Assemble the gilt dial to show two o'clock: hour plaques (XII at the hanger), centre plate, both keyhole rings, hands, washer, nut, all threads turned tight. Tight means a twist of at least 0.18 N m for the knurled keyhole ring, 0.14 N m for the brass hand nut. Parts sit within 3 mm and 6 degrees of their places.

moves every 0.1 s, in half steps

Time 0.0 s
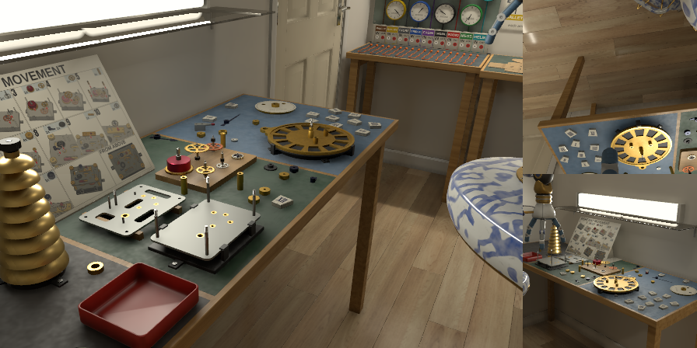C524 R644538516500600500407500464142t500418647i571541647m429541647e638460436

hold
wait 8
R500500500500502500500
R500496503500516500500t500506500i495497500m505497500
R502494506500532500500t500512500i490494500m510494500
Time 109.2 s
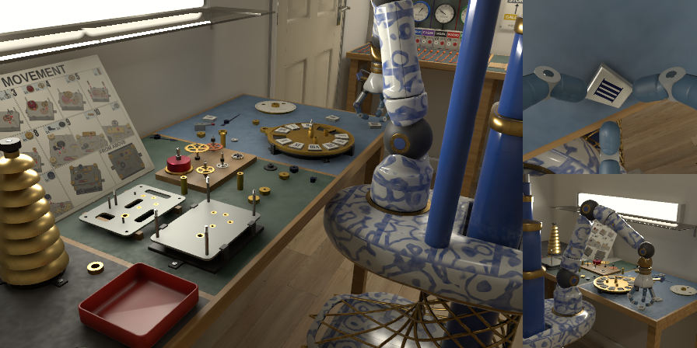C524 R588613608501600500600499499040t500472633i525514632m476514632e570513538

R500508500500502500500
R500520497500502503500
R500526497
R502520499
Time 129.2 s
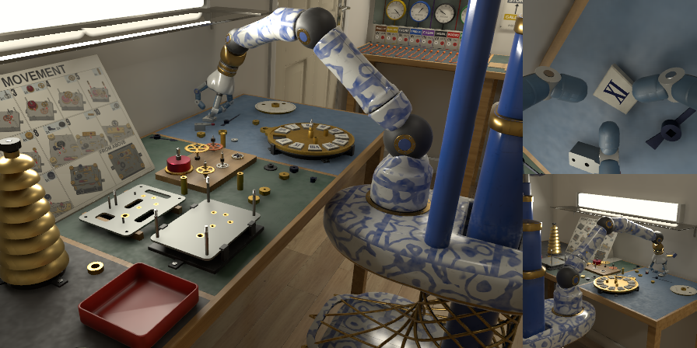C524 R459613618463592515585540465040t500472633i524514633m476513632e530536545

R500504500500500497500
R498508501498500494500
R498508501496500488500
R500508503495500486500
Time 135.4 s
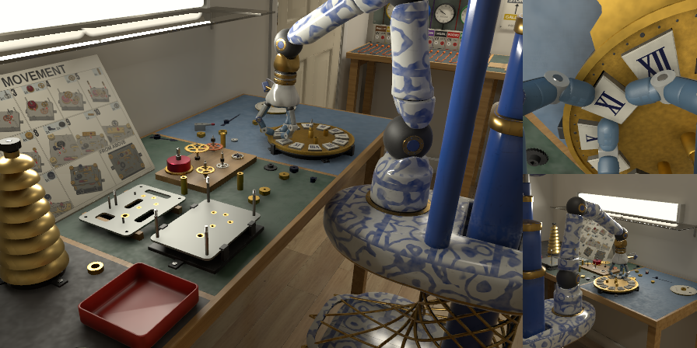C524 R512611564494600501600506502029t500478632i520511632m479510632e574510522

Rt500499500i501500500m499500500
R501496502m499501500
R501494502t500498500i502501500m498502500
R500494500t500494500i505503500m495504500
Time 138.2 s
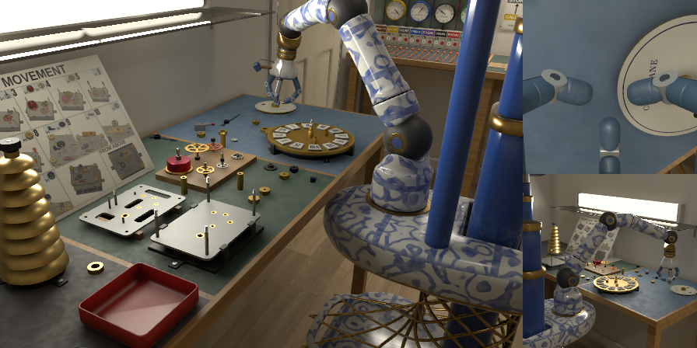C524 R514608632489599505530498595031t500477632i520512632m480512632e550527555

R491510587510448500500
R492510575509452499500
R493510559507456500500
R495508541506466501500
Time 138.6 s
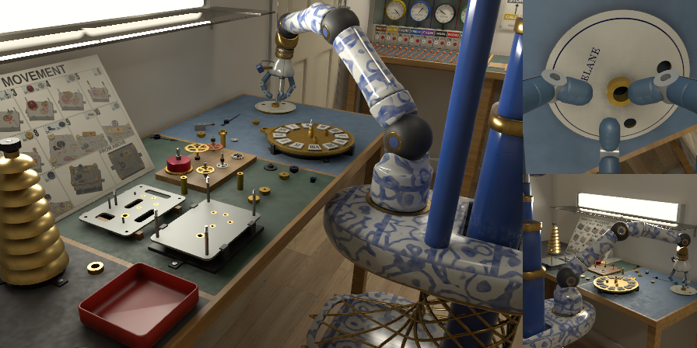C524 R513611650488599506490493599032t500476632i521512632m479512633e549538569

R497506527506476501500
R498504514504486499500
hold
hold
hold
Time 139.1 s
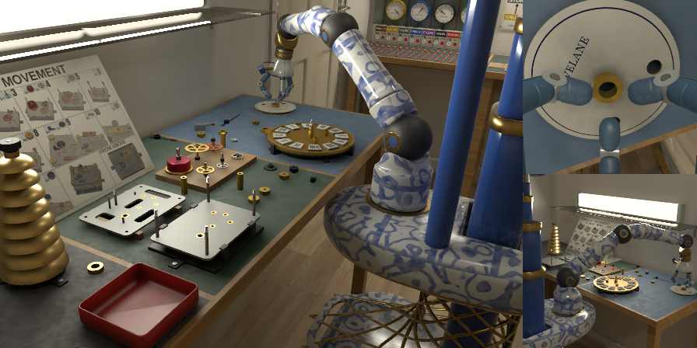C524 R512611653487599507481491598032t500476632i521512632m479512633e549541573

hold
R499506498495502494500
R497512500492504486500
R496514501491502484500
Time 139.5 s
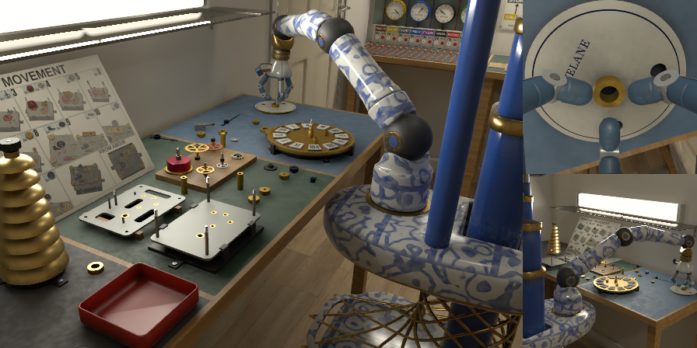C524 R512613653494600503482496598032t500476632i521512632m479512633e547545575

R498514501492502486500
R500516500496502491500
R500516500
hold
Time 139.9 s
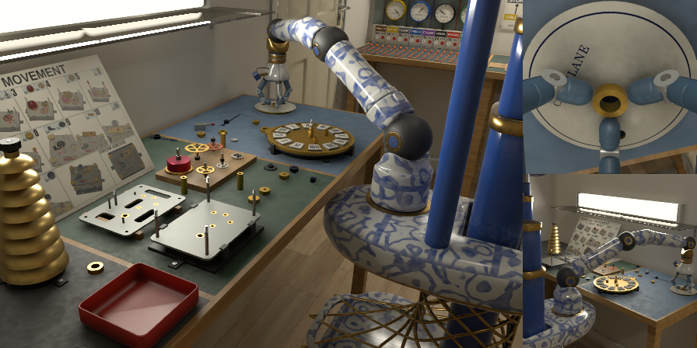C524 R512616653500600500483500599032t500476632i521512632m479512633e544551578

R500502500
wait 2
R500500500t500503500i498499500m502499500
Rt500505500i496498500m504498500
Rt500505500m504498500
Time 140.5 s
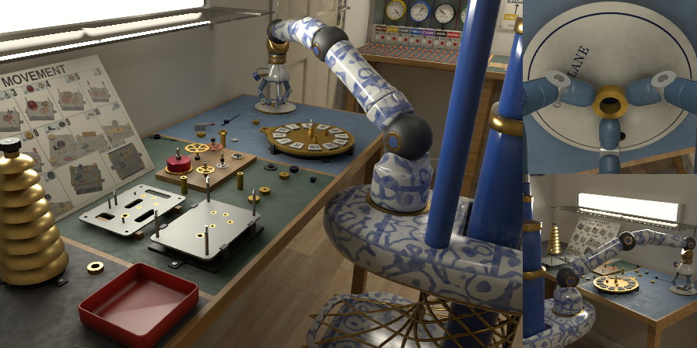C524 R512616652500600500483500599026t500480632i519511632m481511633e544551577

Rt500504500i496498500m504498500
Rt500498500i496497500m500500499
Rt500500499i497498498m503498498
Rt500505496i493496494m509495494
Rt500507496i492496494m510494494
R502498499
R509492491500508500500
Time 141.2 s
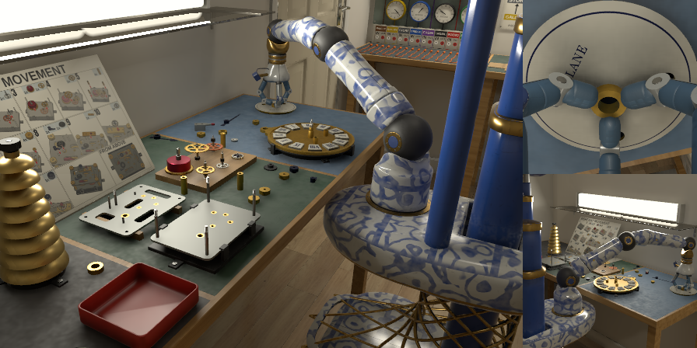C524 R512616652500600500483500599022t500481632i516509631m483510632e544551577

R517484483500516500500m508495495
R528478470498528501500t500507496i492495495m510494494
R538476460498538501500t500508496i491494494m511493493
R543476454500544500500t500509495i489493493m512492492
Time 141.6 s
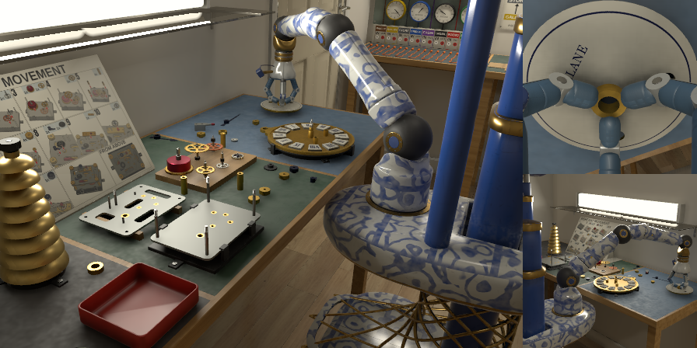C524 R518613646499600500503500600021t500481632i516509632m483510632e546540570

R545474450499548498500
R546472447497554500500
R548470443499560498500
R550470442499564498500
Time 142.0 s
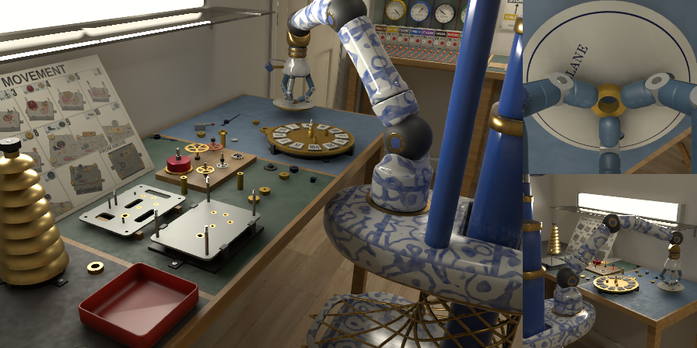C524 R528607634499600500544500590021t500481632i516509632m483509632e551528557

R546470445499564498500
R541472448497564500500
R537476452497564500500
R531480458499558498500e512478459
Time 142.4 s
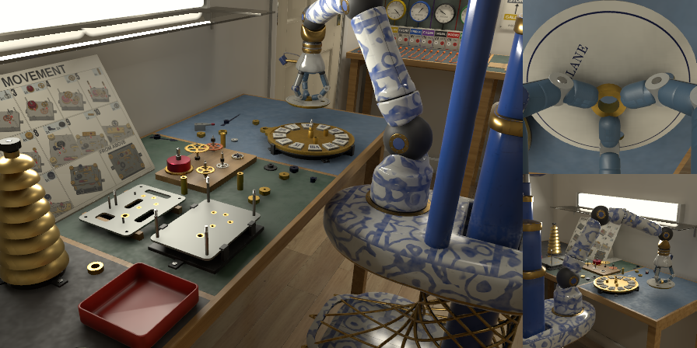C524 R538601622499600500582501558021t500481632i516509632m483509632e557519545

R524484468499550498500
R514490478499538498500
R508496487499528498500
R504498495499516498500
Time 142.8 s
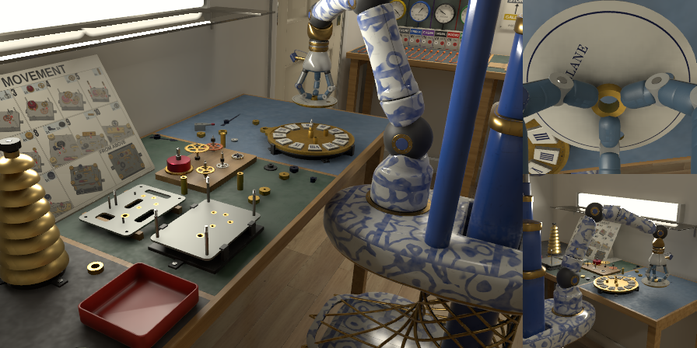C524 R541600617500600500595500530021t500481632i516509632m483509632e559517540

hold
R500498500
hold
hold
B500507500
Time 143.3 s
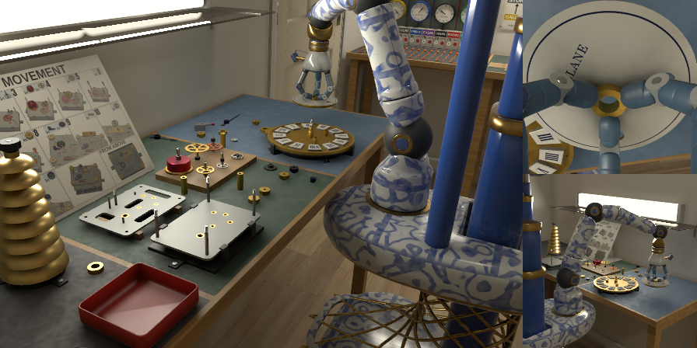C524 R542599617500600500596500528021t500481632i516509632m483509632e558517540

B500519500
Ri490493492m511491491 B501531500
B501540500
B501545500
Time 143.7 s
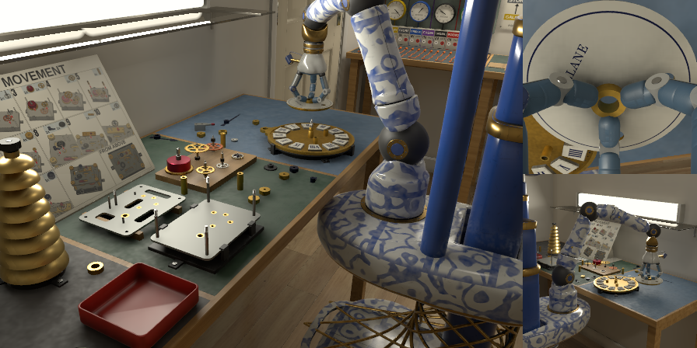C524 R537599608500600500596500528021t500481632i516509632m483509632e552517529

B501545500
B501542500
B500535500
B500525501
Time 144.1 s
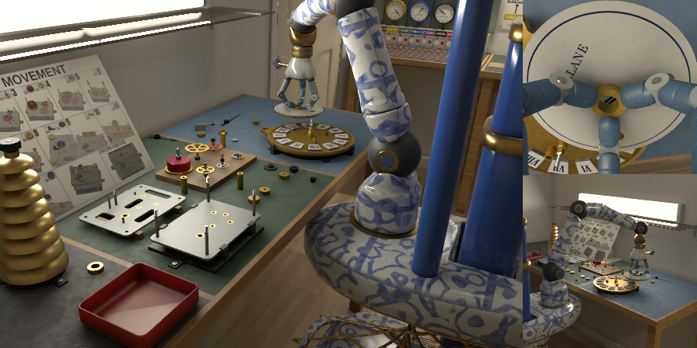C524 R526599590500600500596500528021t500481632i516509632m483509632e543517513

B500512500
hold
hold
hold
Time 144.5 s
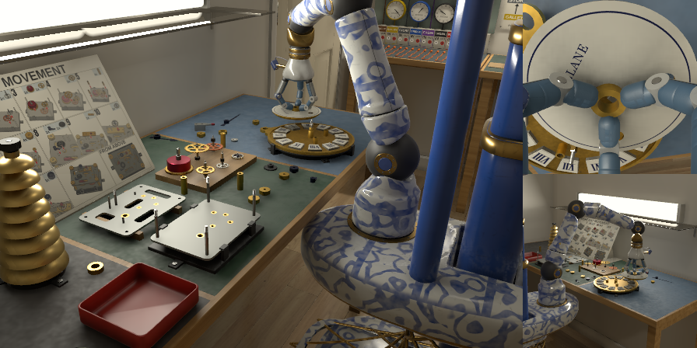C524 R525599587500600500596500528021t500481632i516509632m483509632e542517510

hold
hold
R502476496500504500500t500509494i491492493
R505454489500512500500
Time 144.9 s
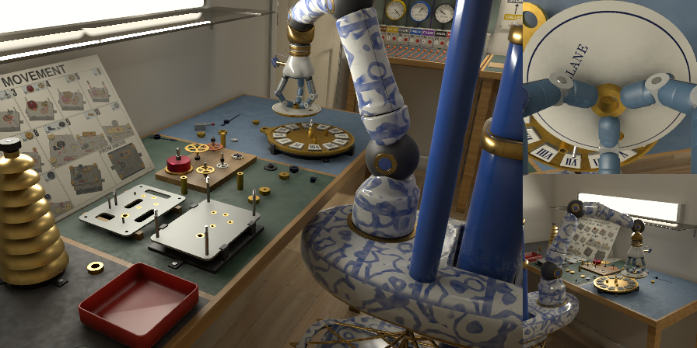C524 R525597587500600500596500527021t500481632i516509632m483509632e543516510

R512446469500530500500
R520452449500548500500
R525468435500562500500
R529486430500570500500
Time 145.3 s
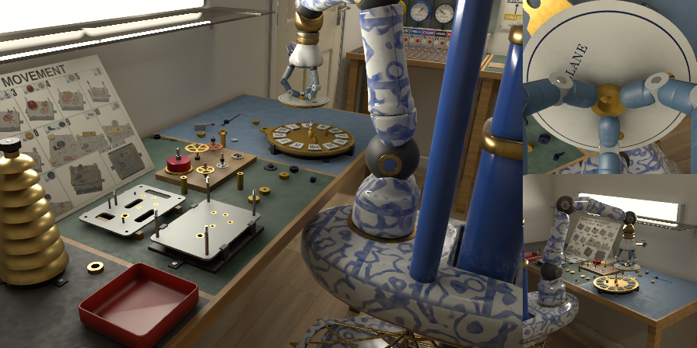C524 R530588575500600501599500486021t500481632i516509632m483509632e554511500

R528504436498566501500
R521514448498554501500
R513524463497536500500
R509526479499520498500m510490492
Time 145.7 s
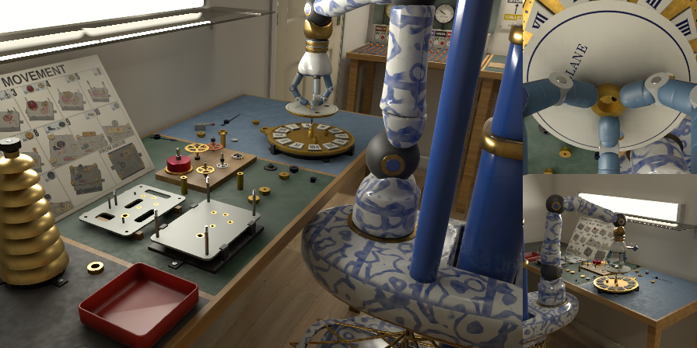C524 R534592565500600500588500453021t500481632i516509632m483509632e570509494

R504516492499510498500
hold
hold
hold
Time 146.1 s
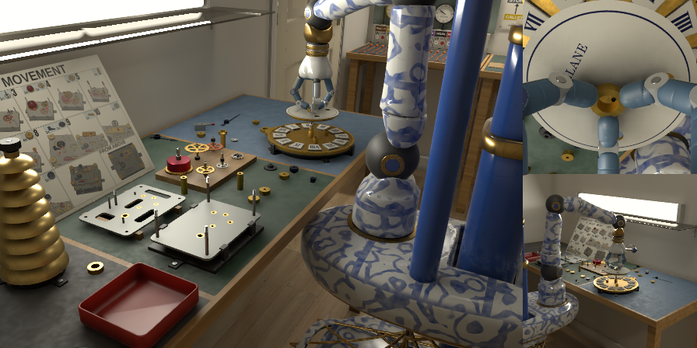C524 R534593564500600500587500451021t500481632i516508632m483508632e570509494

R499510498501500502500
R500522497502500503500
R502524499
R500522500
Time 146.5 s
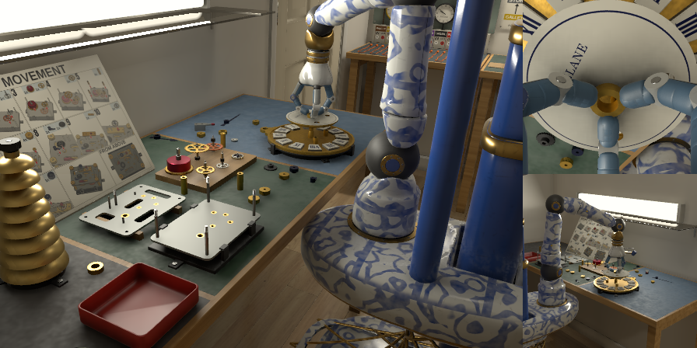C524 R534598564499600501587501450021t500481632i516508632m483508632e570509494

R500520500
R500520500
R500520500
R500520500
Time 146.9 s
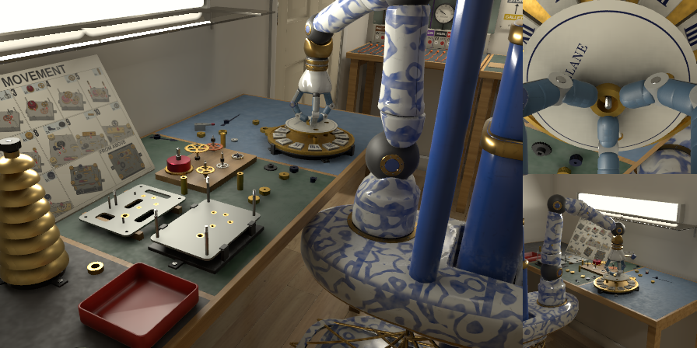C524 R534602564499600501587501451021t500481632i516508632m483508632e568509495

hold
R500502500
hold
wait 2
R500502500503500500500
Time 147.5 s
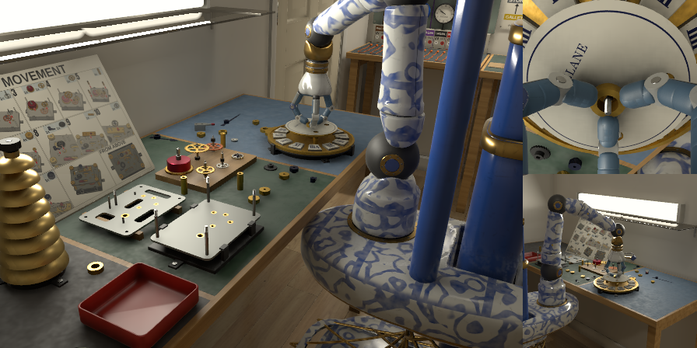C524 R534604564499600501587501450021t500481632i516508632m483508632e567509495

R500506500t500510493i492492494
R500508500
R500508500
R501508502
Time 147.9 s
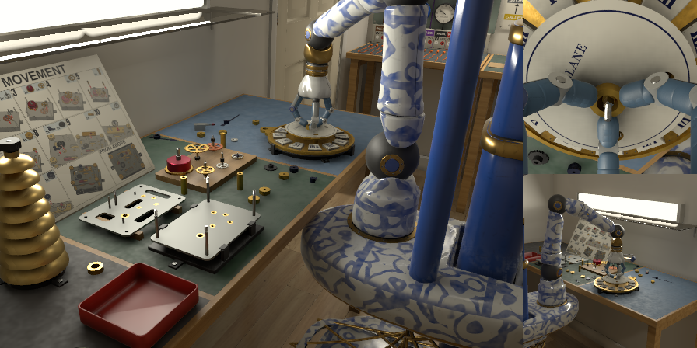C524 R534606564499600502587502450021t500480632i516508632m483508632e567509495

R501508502
R500508500
R500508500
R500506500
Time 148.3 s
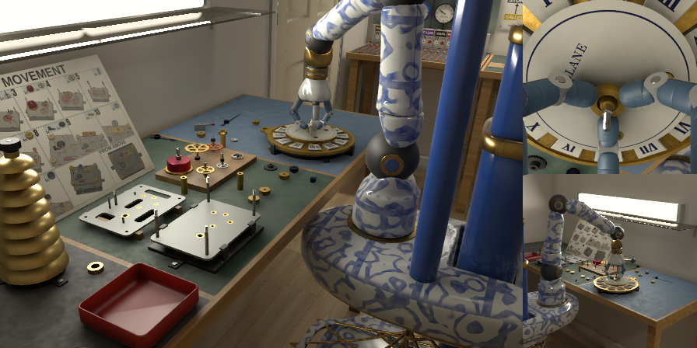C524 R534608564499600502587502451021t500480632i516508632m483508632e565509496

R500506500
R500508500
R500508500
hold
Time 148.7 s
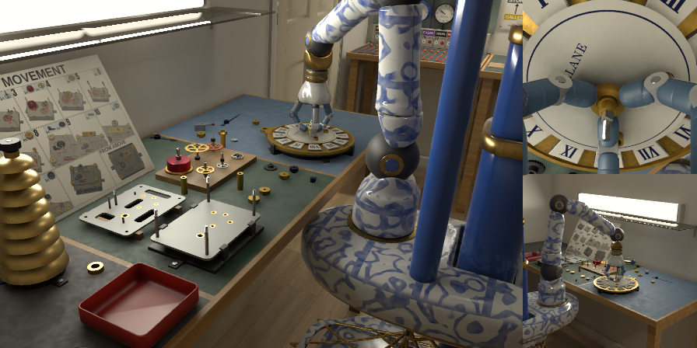C524 R534609564499600502587502450021t500480632i516508632m483508632e564510496

R500498500
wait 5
R500500500i493494495m508492494
Rt500504498i497497498m504497498
Rt500499500i501500500m499500500
Ri501501500m499501500
Rt500498500i502501500m498501500
Rt500497500i502501500m498501500
Rt500495500i504502500m496502500
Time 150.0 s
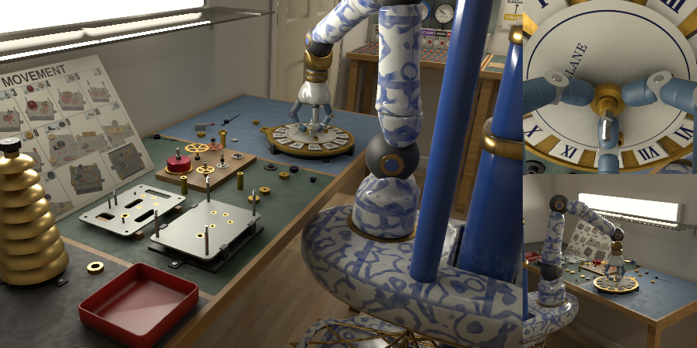C524 R534609564499600502587502450027t500477632i518509632m481509633e564510496

Rt500497500i504503500m497503500
hold
hold
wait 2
R500498500
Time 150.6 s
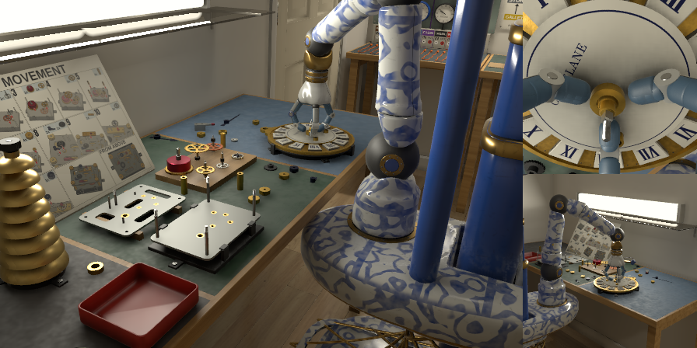C524 R534609564499600502587502450034t500475632i522512632m478512633e564510496

R500488490500498500500
R500476476499494498500
R497466451499486498500
R489464427499478496500
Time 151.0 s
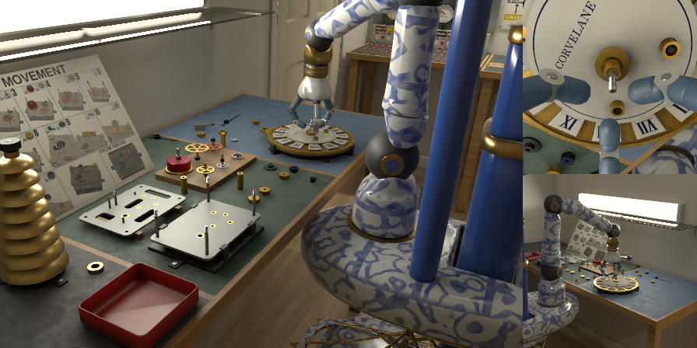C524 R533604556500600502591501458034t500475632i522512632m478512633e573509493

R479464412499470496500
R468470407496462495500
R461476408495454496500
R452478409495450496500
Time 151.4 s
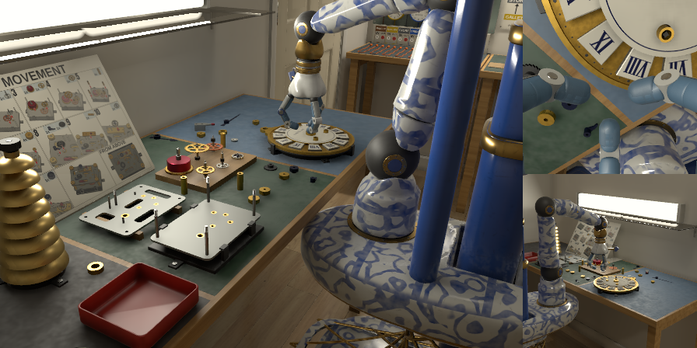C524 R526597536502600501599498487034t500475632i522512632m478512633e588511490

R447482413495448496500e507502513
R444484415496444498500
R443488418494444499500
R440490420494446499500
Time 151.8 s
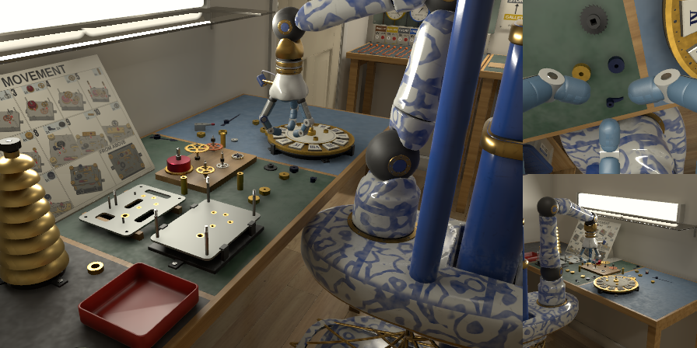C524 R514594518504600501596496529034t500475632i522512632m478512633e587511492

R440490423494444499500
R440490423494444502500
R438492421494442502500
R438492424496442501500
